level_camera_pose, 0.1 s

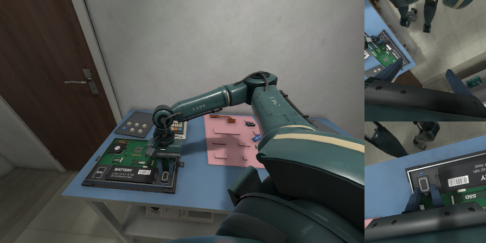R -59 419 279, 0 97 -26, -100 2 8, 27. L -305 49 31, 0 100 0, -77 0 -64, 110. Base. Head -40 36. Camera 449, 0 58 81, 100 0 0
R485605320500597474400502508027 L424512258500600500423500436110 B500500500 E500500

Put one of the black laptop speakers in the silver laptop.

R485605320500597474400502508042
